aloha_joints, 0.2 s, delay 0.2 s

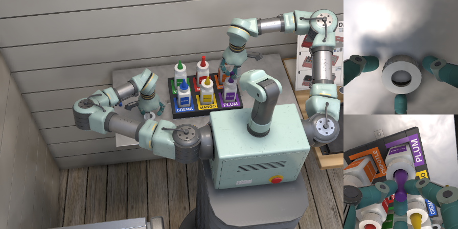R joints 113 17 -101 106 -99 95 103, 434 -17 198, 1 2 -100, -68 73 1, 11, tips 0 -14 145, 12 7 146, -12 6 146. L joints 83 65 -98 121 -129 94 77, 394 325 17, 0 0 -100, 66 75 0, 62, tips 0 39 147, 33 -20 147, -34 -20 147. Torso joints 395. Base. Camera -661 318 1497, 58 -5 -81, -11 -99 -2
[1.442, 1.143, -1.708, 2.117, -2.252, 1.648, 1.347, 0.43, 0.000, 0.039, 0.147, 0.033, -0.020, 0.147, -0.034, -0.020, 0.147, 1.968, 0.299, -1.768, 1.842, -1.733, 1.652, 1.806, 0.08, 0.000, -0.014, 0.145, 0.012, 0.007, 0.146, -0.012, 0.006, 0.146, 0.395, 0.000, 0.000, 0.000]

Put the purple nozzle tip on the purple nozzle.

[1.443, 1.145, -1.708, 2.122, -2.253, 1.649, 1.349, 0.43, 0.000, 0.039, 0.147, 0.033, -0.020, 0.147, -0.034, -0.020, 0.147, 2.003, 0.292, -1.758, 1.822, -1.708, 1.688, 1.781, 0.11, 0.000, -0.017, 0.145, 0.013, 0.007, 0.145, -0.014, 0.007, 0.146, 0.395, 0.000, 0.000, 0.000]
